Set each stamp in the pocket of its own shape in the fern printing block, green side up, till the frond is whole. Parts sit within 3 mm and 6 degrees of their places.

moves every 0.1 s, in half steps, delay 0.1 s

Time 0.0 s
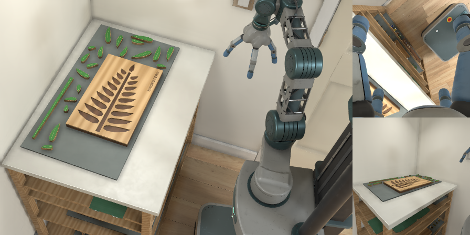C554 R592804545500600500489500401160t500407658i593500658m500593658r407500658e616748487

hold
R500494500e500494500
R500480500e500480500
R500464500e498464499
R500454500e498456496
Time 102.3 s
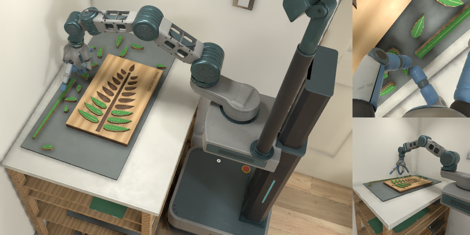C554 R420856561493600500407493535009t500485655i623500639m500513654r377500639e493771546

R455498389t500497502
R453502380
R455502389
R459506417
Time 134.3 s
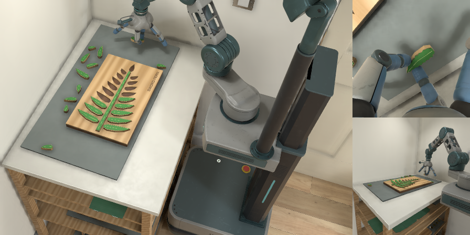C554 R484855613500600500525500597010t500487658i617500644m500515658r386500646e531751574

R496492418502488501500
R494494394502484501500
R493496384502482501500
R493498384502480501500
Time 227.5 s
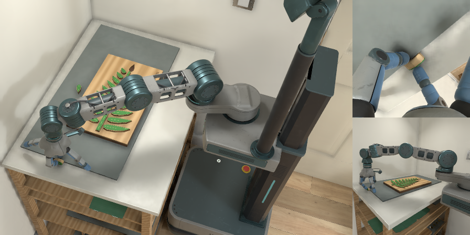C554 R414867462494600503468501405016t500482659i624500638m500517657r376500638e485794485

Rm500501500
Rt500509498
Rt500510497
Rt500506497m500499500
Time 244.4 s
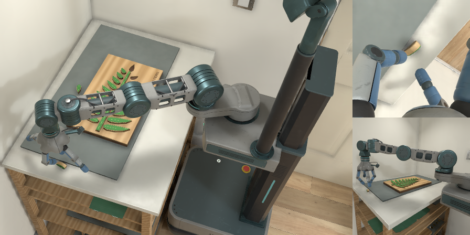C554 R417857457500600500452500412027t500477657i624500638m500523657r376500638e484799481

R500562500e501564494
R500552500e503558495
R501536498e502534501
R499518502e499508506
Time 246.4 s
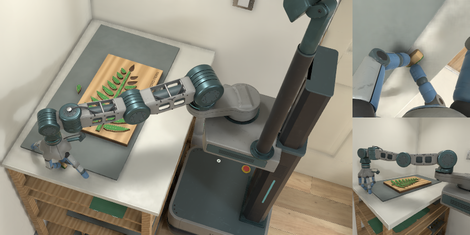C554 R417867457500600501452501412005t500485657i617500644m500510657r382500643e484808481

R500448500i497500502m500498499e497456510
R500446500t500501500r502500501e497448510
R502454501t500502502i508500493m500498502r491500492e502458501
R502474501e502478497
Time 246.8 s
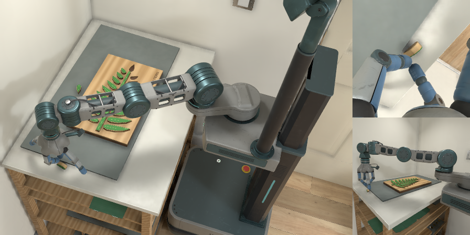C554 R416857457500600500452500412000t500488656i615500645m500507656r386500646e484799482

R500490500t500504500e502494497
Rt500502499m500498499e500500500
Rt500504498i500500501m500495497r501500501
Ri498500502
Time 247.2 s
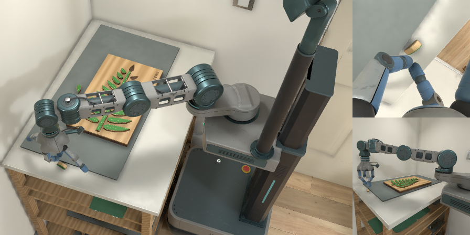C554 R417855457500600500452500412000t500490658i624500638m500507658r377500638e484797482

Rr502500502
R504500500500504500500t500499499i499500501m500501499r500500501e501498510
R510500499500506500500t500492500i501500499m500510500r499500499e503492518
R509498501t500487500i502500498m500516500r498500498e502496515
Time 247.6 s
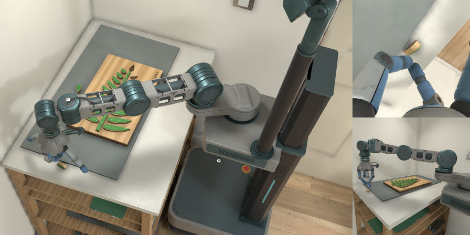C554 R417855457500600500451500413000t500490657i622500640m500507657r378500640e484797482

Ri502500498e500506507
Rm500509500
hold
R501504503
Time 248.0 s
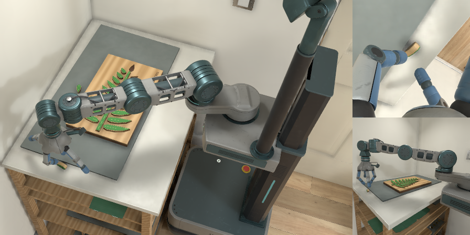C554 R418855457500600500450500414026t500478657i624500638m500522657r376500638e485796484

R499526502e500498507
R499550502e497498505
R500558500e499514506
R501552498
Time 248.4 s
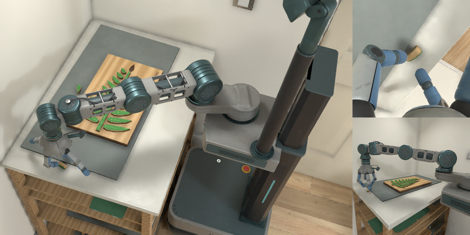C554 R418862457500600500450500413027t500477657i624500638m500523657r376500638e484796485

R500534500
R499520502
hold
R498510499t500499501
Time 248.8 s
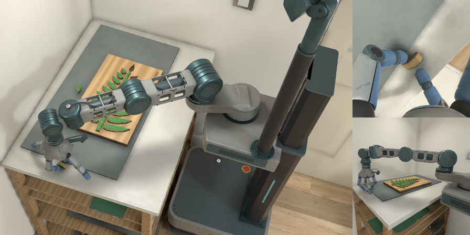C554 R418867457500600500450500414026t500478657i624500638m500523657r376500638e484799485

Rt500503501m500495500
hold
Rt500504500m500495500
Rt500505500m500495500
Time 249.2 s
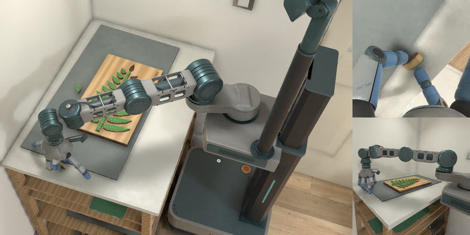C554 R418867457500600501450501414021t500480658i624500638m500519657r376500638e484799485

Rt500505500m500495500
Rt500505500m500495500
Rt500506499m500495500
Rt500507499m500495500
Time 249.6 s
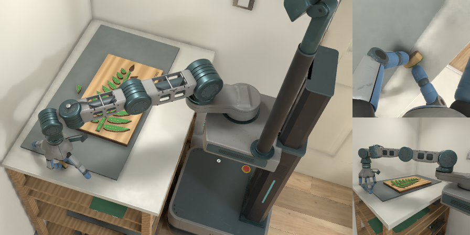C554 R418867458500600501449501414013t500482658i624500638m500514657r376500638e484799485

Rt500507499m500495500
Rt500503498m500499499
Rt500505497i497500502m500496497r501500501
Ri496500503r503500503
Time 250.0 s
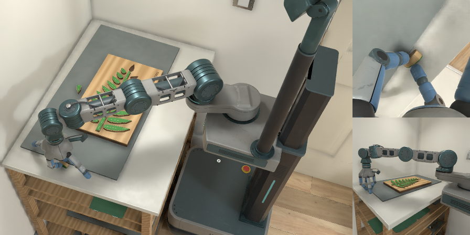C554 R418867458500600501449501414011t500482659i624500638m500511658r376500638e484799485

R496508495t500507498i497500503r504500504
R496498495m500497499
R498478496i498500502r503500502
R498456499i495500504m500497499
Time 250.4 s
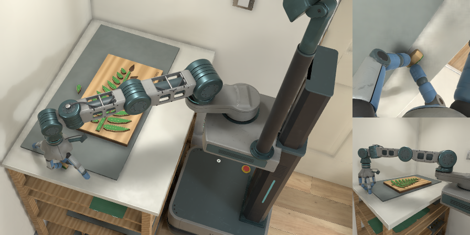C554 R418867457500600501450501413004t500486657i620500641m500509656r380500642e484799485

R500444500i494500505r502500502
R500450500r505500504e500466493
R500464500t500503501i508500494m500499502r494500495e503472495
R500482500e500486496
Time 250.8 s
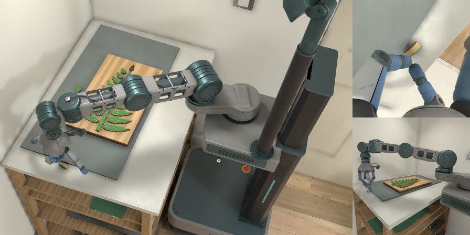C554 R418856457500600500450500413000t500489657i615500646m500507656r384500645e485793485

Rt500504500m500498501
Rt500502499m500498499
Rt500503498i499500501m500495497r501500501
R503500499t500502499m500497498
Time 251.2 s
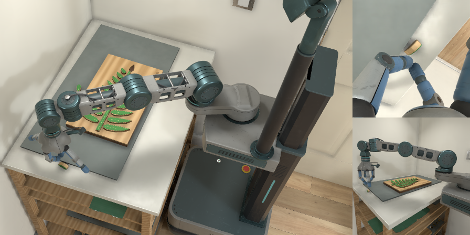C554 R418855457500600500450500413000t500491658i624500638m500507658r376500638e485791484

R504500498500502500500t500495500i499500500m500505500r501500500
R504500498t500489500i501500499m500513500r499500499
Rt500487500i502500498m500515500r498500498
hold
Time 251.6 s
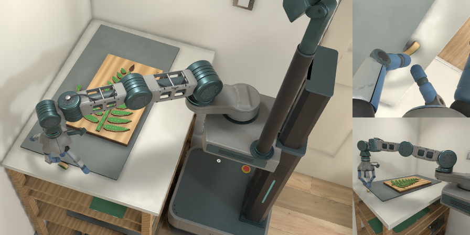C554 R419855457500600500449500414012t500483657i623500639m500514657r377500639e485791484

Rm500506500
hold
R500514500
R500538500
